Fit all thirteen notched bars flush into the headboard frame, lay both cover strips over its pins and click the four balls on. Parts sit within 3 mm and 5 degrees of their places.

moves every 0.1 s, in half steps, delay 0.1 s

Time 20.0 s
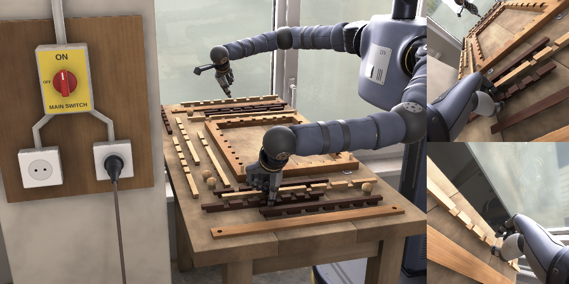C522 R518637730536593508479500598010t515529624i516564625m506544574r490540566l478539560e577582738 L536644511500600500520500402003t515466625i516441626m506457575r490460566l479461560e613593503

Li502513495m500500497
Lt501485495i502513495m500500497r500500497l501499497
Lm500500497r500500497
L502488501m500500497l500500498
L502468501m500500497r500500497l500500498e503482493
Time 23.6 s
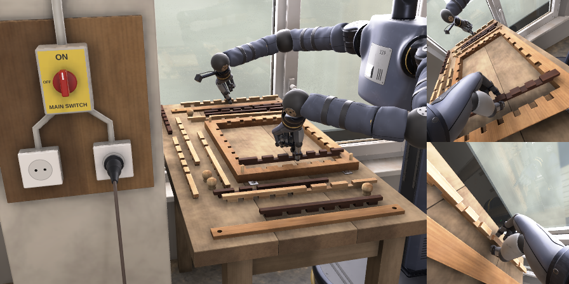C522 R519644730536593508479500598010t515529624i516564625m506544574r490540566l478539560e577585738 L562639568516599502522498402002t515465624i516442625m507455563r489457556l478458551e621594499

L500500500500490500500
L501502498500490500500
L503502499500490500500
hold
hold
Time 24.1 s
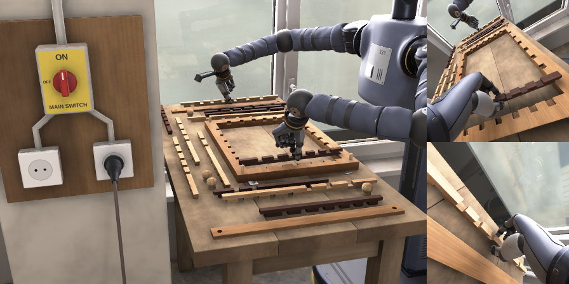C522 R519644730536593508479500598010t515529624i516564625m506544574r490540566l478539560e577585738 L562639568516599503531498405002t514465624i516441626m507455563r489457556l478458551e624594497

hold
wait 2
Rt500505500i500496500 L500490500498502504500
L500482500498506505500
Rt500505500i500495500 L500484500499510508500
Rt500505500i500495500 L501492503498514510500
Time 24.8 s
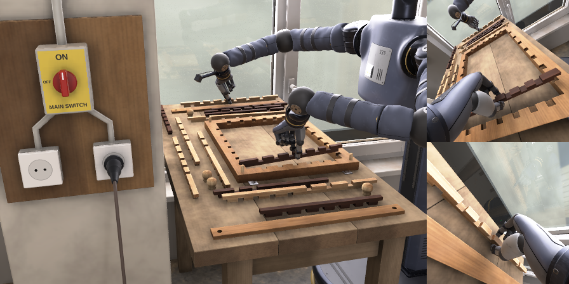C522 R519644730536593508479500598006t515532624i516562625m506544574r490540566l478539560e577585738 L562637568514599502529498404002t514465624i516441626m507455563r489457556l478458551e624593497

Rt500502500i500497500 L502496501498516510500
Rt500505498i501495498r500500499l500500499 L502496501498514510500
Rt501510496i502490496m500500497r500500497l500500497 L502498501498512510500
Rt501514495i502486495l501500497 L500498500499510508500e501494498
Ri502487495m500500497r500500497 L500500500500506504500
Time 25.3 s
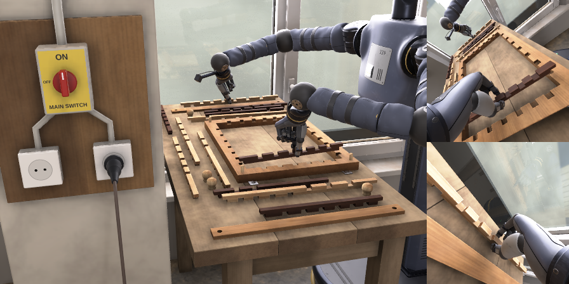C522 R519644730536593508479500598002t515534624i516559625m506544574r490540565l478539559e577585738 L562636569504600498517498401002t516465624i516441626m507455563r489457556l478458551e624593497

Rm500500497r500500497l501501498
Rm500500497l501501498
Ri502488496m500500497r500500497l500500498 L500498500
Rm500500497r500500497l500500498
hold
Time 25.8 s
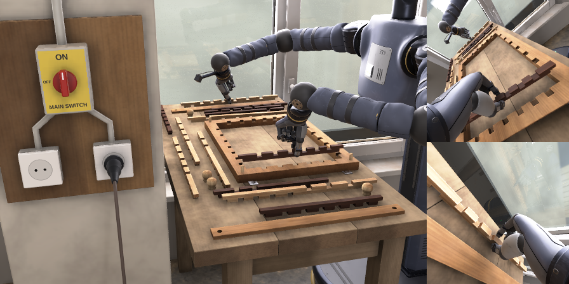C522 R519644730536593508479500598002t515534624i516558625m506544568r490540560l479540555e577585738 L562636569502600498514498401002t516465624i516441626m507455563r489457556l478458551e624592497

Rm500500497r500501497l500501498
hold
Rt502514496m500500497l500501498 L500500500501502498500
L499506497507502490500
Rm500501498r500501499l500501499 L497512497512502483500
L496512498510502483500
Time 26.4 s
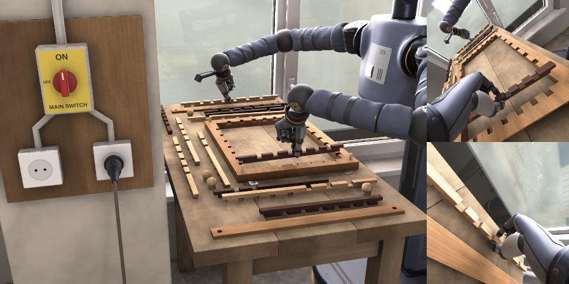C522 R519644730536593508479500598002t515535624i516559625m506544564r490541557l478541552e577585738 L562637568507600502513501401002t516465624i516441626m507455563r489457556l478458551e623593497

L498510499504500486500
Ri502487495r499502499 L500506500500496491500
L501504498501492494500
L501500498501490498500
L501500498500490500500
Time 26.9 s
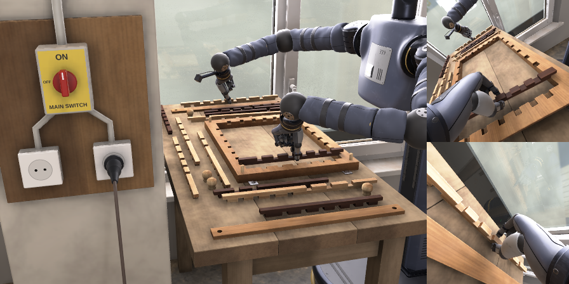C522 R519644730536593508479500598002t515535624i516559625m506545563r490543556l478542551e577585738 L562639568517598506517503401002t515465624i516441626m507455563r489457556l478458551e621595499

L500500500500490500500
L500500500500490500500
L500500500500490500500
L500500500500490500500
L501500498499492502500
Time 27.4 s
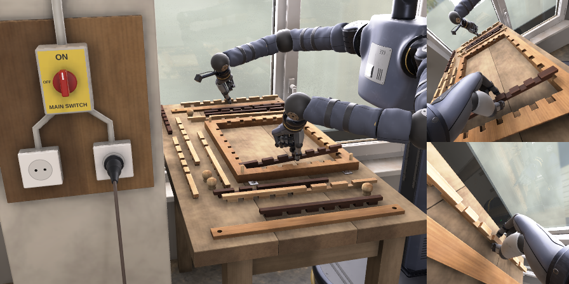C522 R519644730536593508479500598002t515535624i516559625m506545563r490543556l478542551e577585738 L562639568516598508526503404002t515465624i516441626m507455563r489457556l478458551e623595498

L501500498499492502500
L500500500500494500500t503487496i502515495
hold
hold
hold
hold
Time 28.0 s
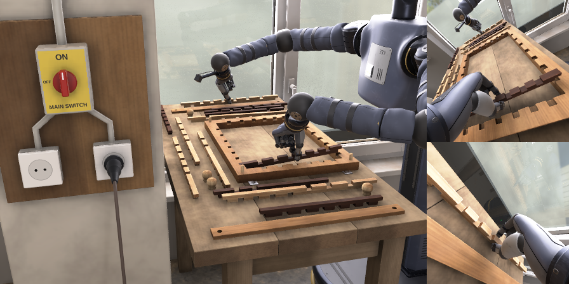C522 R519644730536593508479500598002t515535624i516559625m506545563r490543556l478542551e577585738 L562639568516598508531503405002t514465624i516441626m507455563r489457556l478458551e625594497

L502504501499508502500
L502508501498516504500
L502508501499514506500
L502508501498508510500
L502506501498504510500
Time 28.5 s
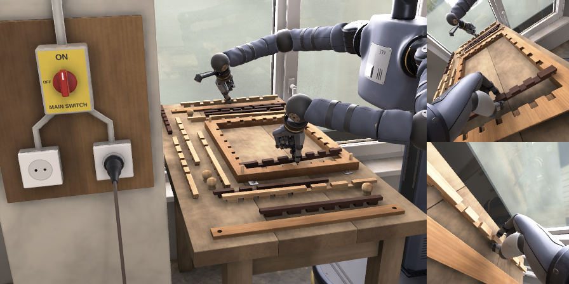C522 R519644730536593508479500598002t515535624i516559625m506545563r490543556l478542551e577585738 L562641568512599506522503403002t516465624i516441626m507455562r489457556l478458551e624595498

L502506501499502508500
L503504499499500508500
L503504499499500508500
L503508499499500508500
L503510499498500510500
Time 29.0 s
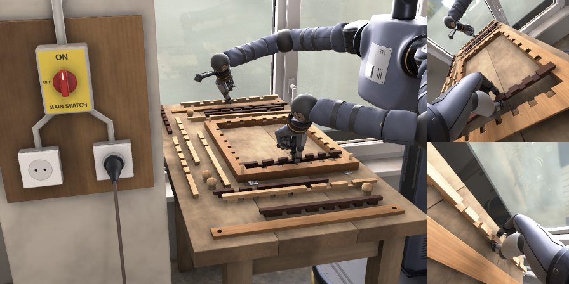C522 R519644730536593508479500598002t515535624i516559625m506545563r490543556l478542551e577585738 L562642568504600504520503402002t516465624i516441626m507455562r489457556l478458551e626595497

Le507494494
L502500501
hold
hold
hold
R500478500 Lt501493498i501507498
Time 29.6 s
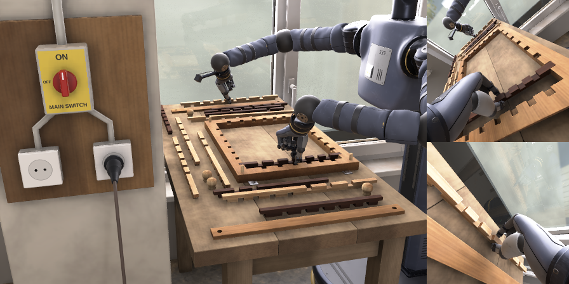C522 R519644730536593508479500598002t515535624i516559625m506545563r490543556l478542551e577585738 L562643568500600503520503402002t516465624i516441626m507455562r489457556l478458551e628595496

R502454496500498500500 Lt500501500i500501500
R512432479500490500500e508464512 Lt500502500i500498500
R522422457500478500500e509442515 L500498500t500503500i500497500
R537434429500462500500e510444516 L501484498t500503500i499496500
R550458404500450500500e509460509 L500464496499498502500t500504500i499495500m500500502r500501502l500501501e501494498
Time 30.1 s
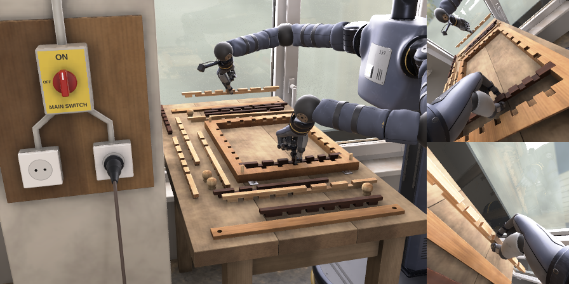C522 R521631725535593511470500595002t515535624i516559625m506545563r490543556l478542551e579577740 L562643569500600503520503402006t515468624i516440626m507455563r489457556l478458551e627595496

R555480393499444502500e502462501 L500438485499488502500t500503500m500503504r501503503l501502505e512470488
R556492391497442501500e493452490 L501426470500476500500m500500505r500502506l500501503
R556496389498442499500e484452482 L499438449500462500500m500502506r500501504l501502505
R556500389498444499500e475456469 L498460431498450499500i500500499m500500507r500500503l500500503
R556500389498448499500e466470458 L499474425498444499500r500500502l500500502
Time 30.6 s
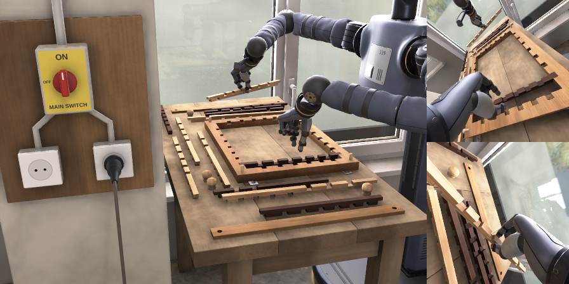C522 R535625697523593527426499567002t515535624i516559625m506545563r490543556l478542551e578565739 L562628562499600502538503407011t515471624i515434626m507456568r490460561l478460555e634587492

R556500389498452499500e457470444 L498480427500442500500m500499504r500500502l500500502
R556502389498456499500e452464432 L498484427500444500500r500500502
R557500392498460499500e452456412 L498484427498444499500r500500502
R556500391498464499500e454452394 L498484427498444499500r500500502l501500501
R556500391498468499500e459452383 L498484427500444500500
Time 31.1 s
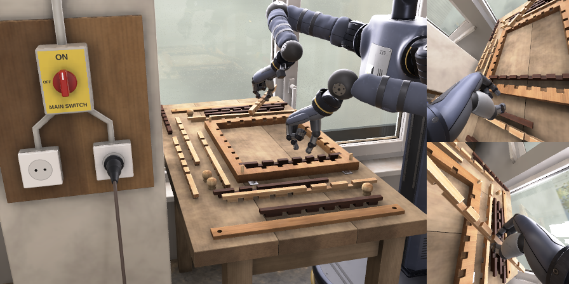C522 R551625667509594534404499528002t515535624i516559625m506545563r490543556l478542551e566554721 L562622541499600501580501440011t515471624i515435625m507457574r490460564l478460558e651580488

R556500391498472499500e467460373 L498484427500444500500l501501501
R556500391498476499500e479460367 L498484427498444499500
R555500393498480499500e487478369 L498484427499444497500
R555500393498480499500e494496377 L497484429501446498500
R553506397498480499500e501508382 L498486437500452500500
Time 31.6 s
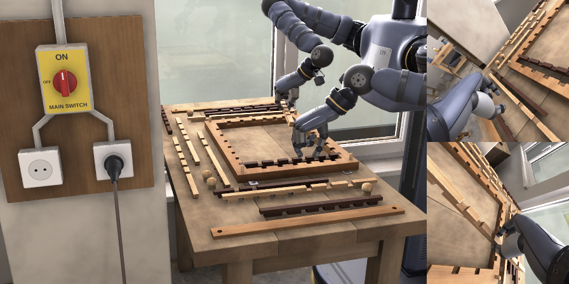C522 R566625637500594534400499502002t515535624i516559625m506545563r490543556l478542551e558544684 L561618520500600501600500491011t515471624i515435625m507457574r490460566l479461560e660576487

R551516402498482499500e506516389 L499488445498458499500
R542530420498486499500e506534408 L499490458498466499500
R530540443498490499500e496564441 L498492471498476499500
R516538470498494499500e488574473 L498494486498488499500
R505532489e487562494 L499498497
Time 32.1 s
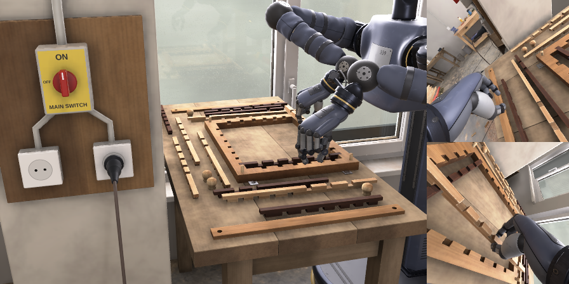C522 R578631613495594534401500487002t515535624i516559625m506545563r490543556l478542551e559552657 L561615506500600500596500527011t515471624i515435625m507457574r490460566l479461560e661575487

R501518498e493534501 L501500503500500500500
hold
hold
hold
hold
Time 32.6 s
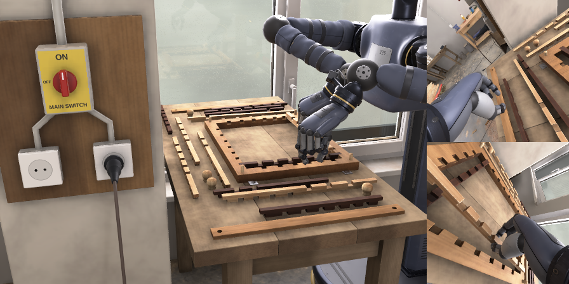C522 R579636612495594533401500486002t515535624i516559625m506545563r490543556l478542551e557561656 L561614505500600500596500529011t515471624i515435625m507457574r490460566l479461560e661575487

hold
hold
R501508503496500500500e498498505
R499518506489502500500e499496508
R499516506487502499500
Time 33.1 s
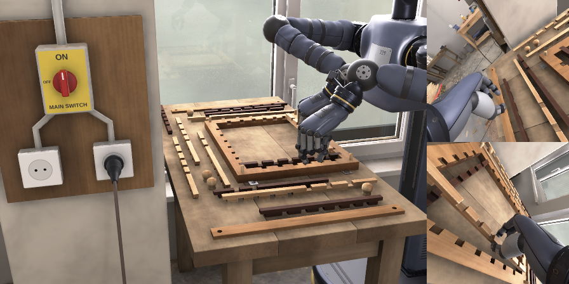C522 R579637612495595531401499486002t515535624i516559625m506545563r490543556l478542551e557561656 L561614505500600500596500528011t515471624i515435625m507457574r490460566l479461560e661575487

R500510504487500499500
R501506503490496498500
R501502503494492499500
R501500503496490500500
R499502502498490499500
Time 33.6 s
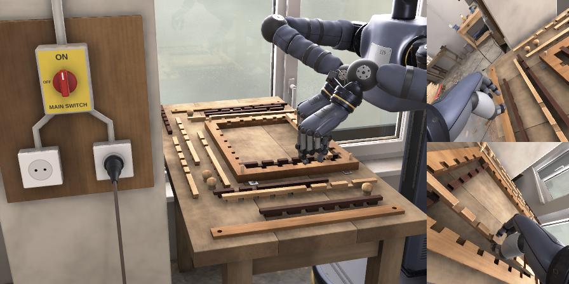C522 R579639612495598522402499483002t516535624i516559625m506545563r490543556l478542551e556561660 L561614506500600500596500528011t515471624i515435625m507457574r490460566l479461560e661575487

R499502502500492500500
R500500500500492500500
R500502500500490500500
R499502502500490500500
R499500502502490501500
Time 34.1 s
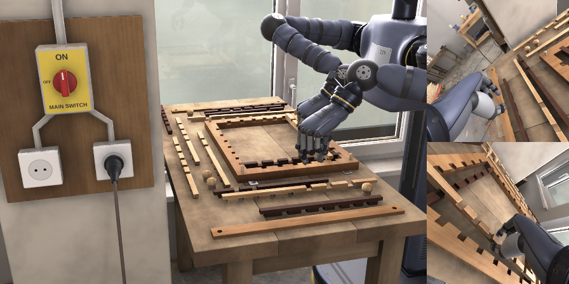C522 R579640612494598521403499474002t517535624i516559625m506545563r490543556l478542551e556560662 L561614506500600500596500528011t515471624i515435625m507457574r490460566l479461560e661575487

R500500500502490501500
hold
Rt499513495
hold
hold
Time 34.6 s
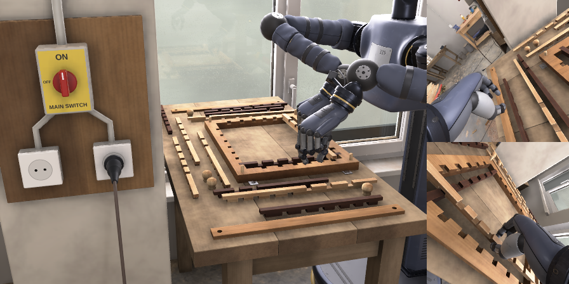C522 R579640612492597521405499469002t517535624i516559625m506545563r490543556l478542551e556560663 L561614506500600500596500528011t515471624i515435625m507457574r490460566l479461560e661575487

hold
R499504502502508501500
R499510502505516502500
R500512500508514501500
R499512502510508502500
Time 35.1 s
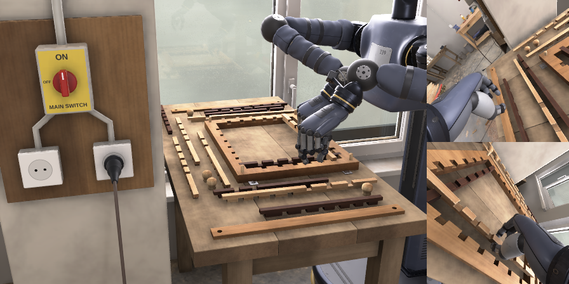C522 R579641612493597525403499476002t516535624i516559625m506545563r490543556l478542551e556561660 L561614505500600500596500528011t515471624i515435625m507457574r490460566l479461560e661575487

R501512503508504501500
R501514503508502501500e502518486
R499512502508502501500e500526491
R497510501506500501500e500526496
R499512502509500500500e501530494
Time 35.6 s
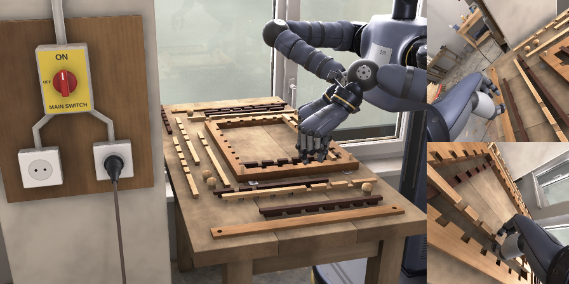C522 R579642612492594532402499479002t515535624i516558625m506545563r490543556l478542551e557564656 L561614505500600500596500528011t515471624i515435625m507457574r490460566l479461560e661575487

R500514500511500500500e500526491
Re501520494
R501508503
hold
Ri501493498
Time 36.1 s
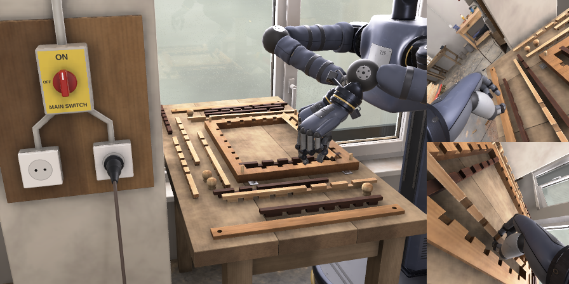C522 R579644613492592537402499479000t515541622i517553623m506545563r490543556l478542551e557570655 L561614506500600500596500528011t515471624i515435625m507457574r490460566l479461560e661575487

Rt501506498
hold
Rt501507498
Rt502508498
hold
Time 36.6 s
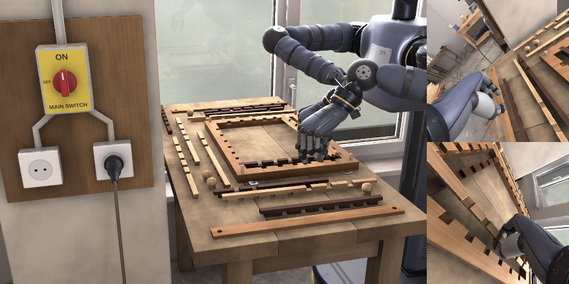C522 R579644613492593537402499479000t515541622i517552623m506545563r490543556l478542551e557570655 L561614506500600500596500528011t515471624i515435625m507457574r490460566l479461560e661575487

R498500499503500493500i501493498e494508513
R498502499504500486500t501508497e494500517 Le500500500
R499502502504500482500t501509497
R500500500505500480500i501492497
R498500499505500480500
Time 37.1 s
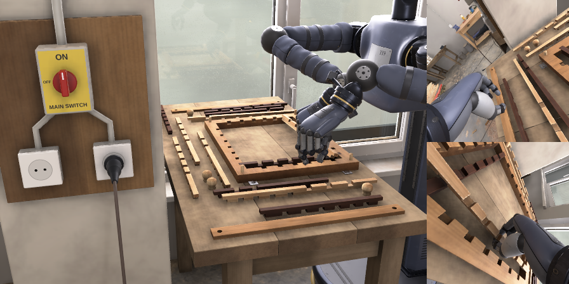C522 R579644613502592540403511479000t515542622i517553624m506545563r490543556l478542551e556570658 L561614506500600500596500528011t515471624i515435625m507457574r490460566l479461560e661575487

R500502500505500480500
R499502502505500480500t502510497
R499502502505500480500
R500504500505500478500t502510496
R500504500505500478500
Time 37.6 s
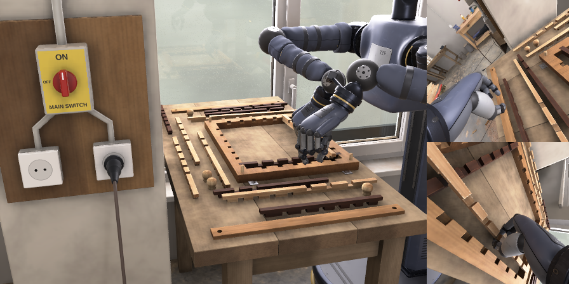C522 R579644613519588544407530480000t515542623i517553624m506545563r490543556l478542551e555572663 L561614506500600500596500528011t515471624i515435625m507457574r490460566l479461560e661575487

R502504501506500483500
R502504501504500486500t502510496
hold
Ri501493498
Rt502511496
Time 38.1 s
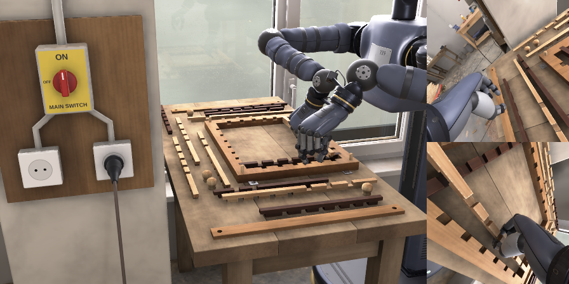C522 R580644613530583547411542482000t516542623i517553624m506545563r490543556l478542551e554574666 L561614506500600500596500528011t515471624i515435625m507457574r490460566l479461560e661575487

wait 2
Rt502508497i501495498
Rt500503499i500498499
R504498502498500504500t500499500i500501500
R504494502498500510500t500498500i500502500e501484492
R502494501494500517500t500497500i499503500
R500494500493500521500t500496500i499504500
R502494501493500521500t500492501i499509501m500498503r500498504l501498503
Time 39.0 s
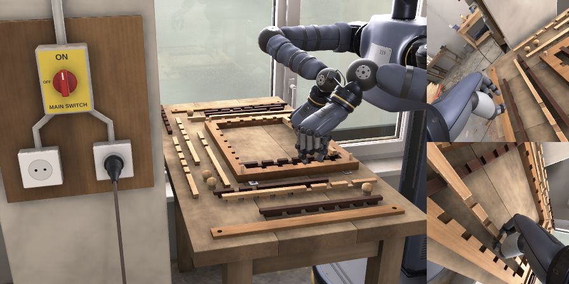C522 R580644613523586545408535481000t515539623i516555624m506545563r490543556l478542551e554571664 L561614506500600500596500528011t515471624i515435625m507457574r490460566l479461560e661575487

R501494498494500519500t500492501i499510501m500499503r500499504l500499503
R501496498495500520500t500493501i499509501m500499507r500498507l501498505
R502496501495500522500i499506500m500500504l500499502
R502496501493500521500i499500500r500500504l500500502
R501496498494500519500i500498500m500500502r500500502l500500502
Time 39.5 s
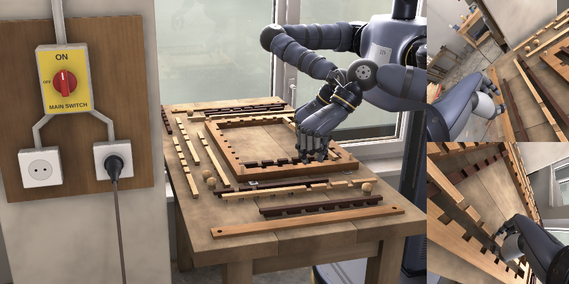C522 R580643612506592540403515479011t515530624i515567625m507544569r490541562l478540556e555569660 L561614506500600500596500528011t515471624i515435625m507457574r490460566l479461560e661575487

R500496500494500517500i500497500r500500502
R502498501495500515500m500500502r500500502e504512486
Rm500500502r500500502l501500502
R500500500499500502500m500500502
Rm500500502
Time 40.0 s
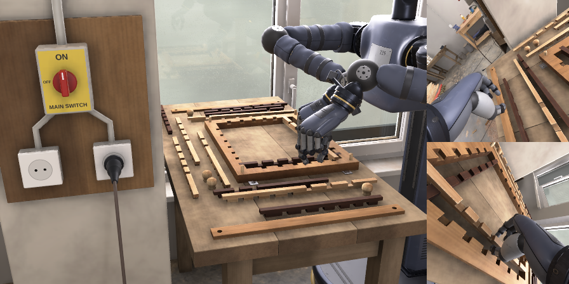C522 R579642612492593535402500479010t515529624i515565625m507543571r490541565l478540558e556570656 L561614506500600500596500528011t515471624i515435625m507457574r490460566l479461560e661575487

Rm499500502l500499501
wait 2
R504496500499498502500t500504500i501495500e501508498
R506494501498498504500e501514498
R504498502498498504500i501495500
Rt500503500i500495500
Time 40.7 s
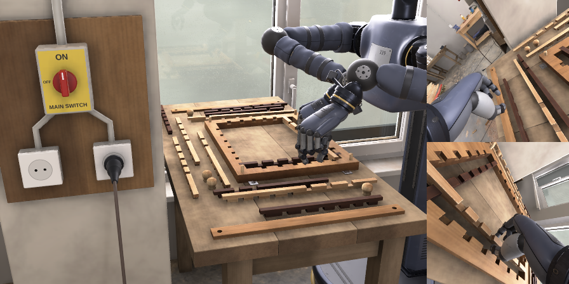C522 R580641612491593534403499478006t515532624i516562626m506543574r490541566l478539560e556571656 L561614506500600500596500528011t515471624i515435625m507457574r490460566l479461560e661575487

R500500500t500503500i500495500
Rt499500500i500498499
Rt500505498i501494497m500500499r500500499l501500499
Rt501511497i502489496m501500497r500500497l501500497
Rt502514495i502487495
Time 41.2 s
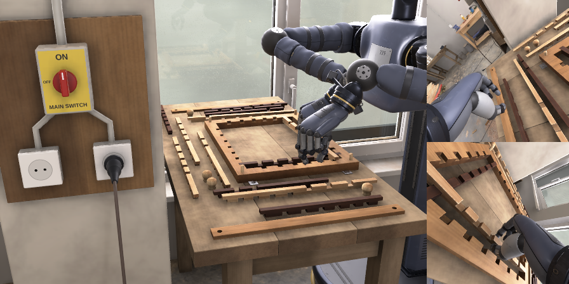C522 R580641612490594534403498477004t515533624i516559625m506543574r490541566l478539560e556571656 L561614506500600500596500528011t515471624i515435625m507457574r490460566l479461560e661575487

Ri502488496m500500497r500500497l501501497
Rt501514496i502487496m500500497r500500497l501501497
Rt501513496m500500497
R500498500496500498500m500500497r500500497l500500498
R495494502485500493500i502487495m500500497r500500497l500500498e494482528
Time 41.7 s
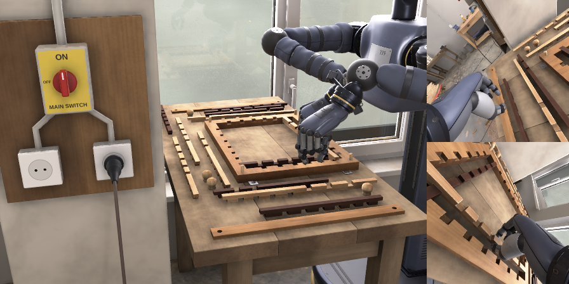C522 R580641612490594534403498477002t515534624i516558625m506544569r490541561l479540555e556571656 L561614506500600500596500528011t515471624i515435625m507457574r490460566l479461560e661575487

R492490503478500490500e488464547
R493494501m500500497r500501497l500501498e495476526
R498502499501502498500e501494498
R501508498508504501500
R501506498508502501500m500501498r500501499l500501499
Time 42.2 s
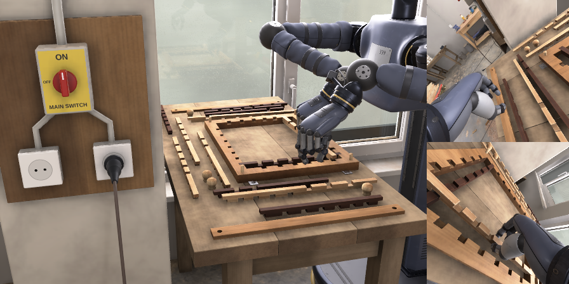C522 R579641612495597525402500478002t515534624i516558625m507544565r490541558l478540552e555567662 L561614506500600500596500528011t515471624i515435625m507457574r490460566l479461560e661575487

R501506498506502501500
R498504499506500501500
R500506500508500501500t502513496r500501499
R501506498510500502500e506518483
R501504498
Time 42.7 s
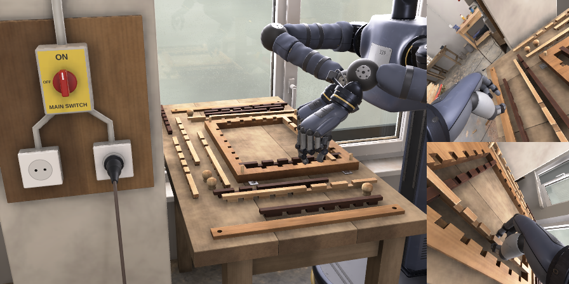C522 R579642612494595532402501479002t515534624i516558625m507545563r490542557l478541551e556568658 L561614506500600500596500528011t515471624i515435625m507457574r490460566l479461560e661575487

R500502500502500501500
R500500500
hold
hold
Rt501507498i501494498
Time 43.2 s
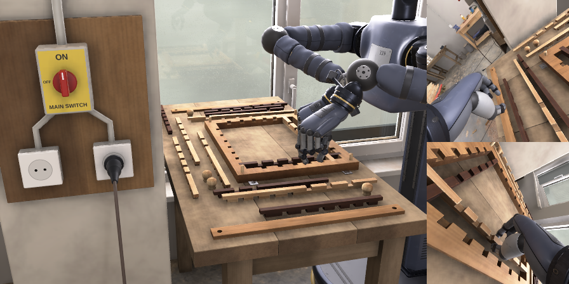C522 R579643612493593535402500480002t515534624i516558625m507545563r490543556l478541551e556570656 L561614506500600500596500528011t515471624i515435625m507457574r490460566l479461560e661575487

Rt501500500i500499500
Rt500498500i500501500
Rt500497500i500502500
Rt500497500i500504500
Rt500497500
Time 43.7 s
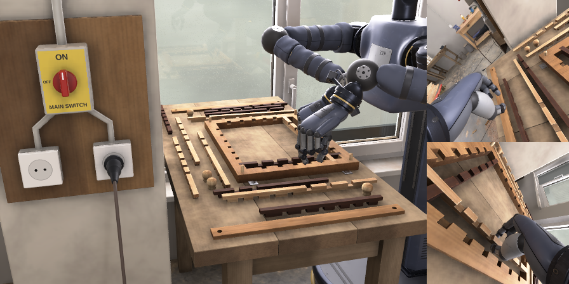C522 R579643612493594535402500479006t515532624i516560625m507545563r490543556l478541551e556570656 L561614506500600500596500528011t515471624i515435625m507457574r490460566l479461560e661575487

Rt500498500i499503500m500500502r500499502l500499501
Ri499502500m500499505r500499504l500499504
R500490500m500499504l500499503
R500474500m500499507r500499507l501499506e502480501
R490454507r500499505l500500503e501438512
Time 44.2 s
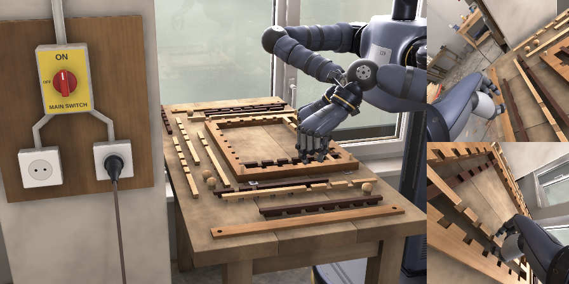C522 R579642611493594535402500479010t515529624i515564626m507544567r490542560l478540554e556570657 L561614506500600500596500528011t515471624i515435625m507457574r490460566l479461560e661575487

R473436516498500499500m500500505r500499505l500500503e506398531
R447442531l500500502e501412566
R420464545496500498500m499500502l501499502e494452600
R403482555495500498500
R398492557494500499500
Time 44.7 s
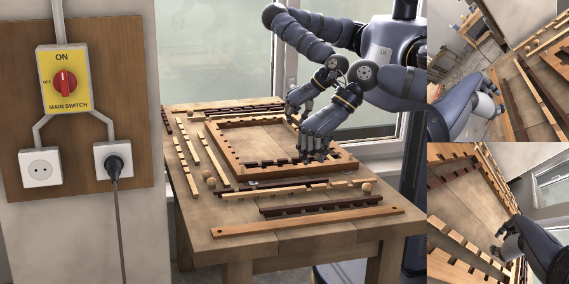C522 R567629618494594533402501479010t515529624i515565626m507543573r490540566l478540559e556551670 L561614505500600500596500528011t515471624i515435625m507457574r490460566l479461560e661575487

R400498556496500500500
R401500554496500500500
R400500556496500500500
R399500558494500499500
R400498556493500501500
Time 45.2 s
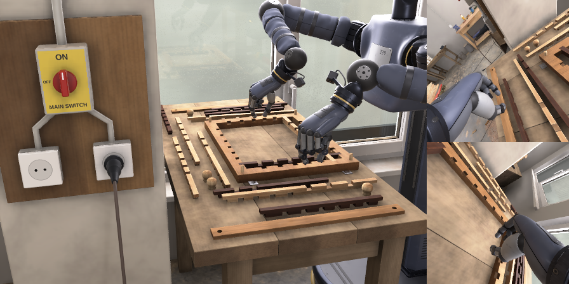C522 R539628633495596529402501479010t515529624i515565626m506543574r490540566l479539559e558552700 L561614505500600500596500528011t515471624i515435625m507457574r490460566l479461560e661575487

R400498556495500502500
R400500556496500500500
R398500555496500500500e514512537
R398500555494500499500e511506525
R401500554494500499500
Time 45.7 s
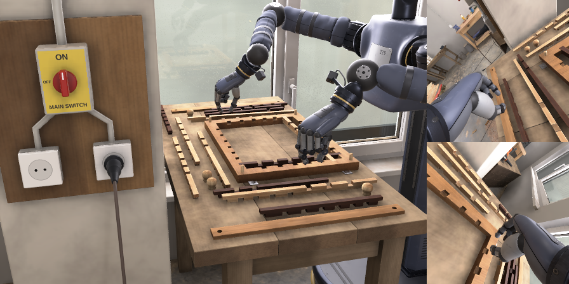C522 R511628648496597524402501479010t515529624i515565626m506543574r490540566l479539559e563556716 L561614506500600500596500528011t515471624i515435625m507457574r490460566l479461560e661575487

R401498554495500502500
R400498556495500502500
R400498556494500499500
R401500554494500499500
R401502550496498500500e482524468
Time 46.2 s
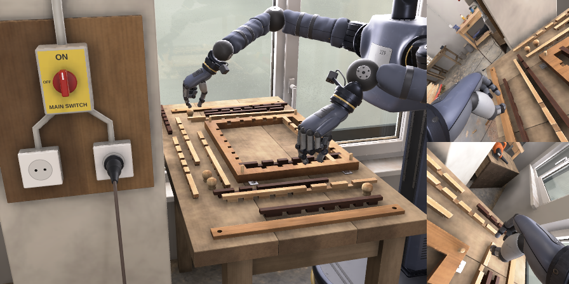C522 R483628664497598518402501479010t515529624i515565626m506543574r490540566l479539559e563561717 L561614506500600500596500528011t515471624i515435625m507457574r490460566l479461560e661575487

R403506550496498500500e475528454
R415514543495500502500
R435528532
R458538520497500501500
R480538506
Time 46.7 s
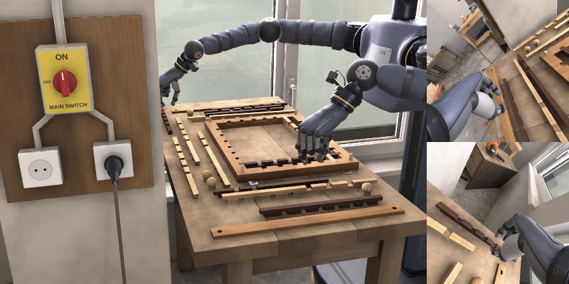C522 R458631677497599515402500479010t515529624i515565626m506543574r490540566l479539559e557570706 L561614506500600500596500528011t515471624i515435625m507457574r490460566l479461560e661575487

R495526498
R500510496
R501502498
hold
hold
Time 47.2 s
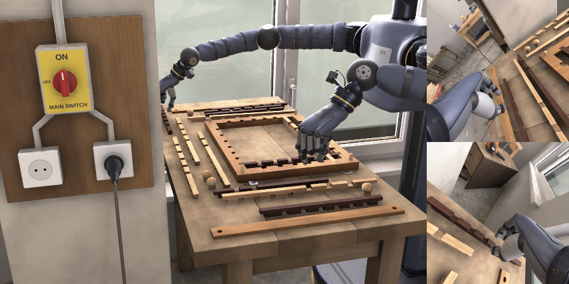C522 R456637678497599514402500479010t515529624i515565626m506543574r490540566l479539559e556575702 L561614506500600500596500528011t515471624i515435625m507457574r490460566l479461560e661575487

hold
R502510501
R502520501
R500524500
R500522500
R499522502
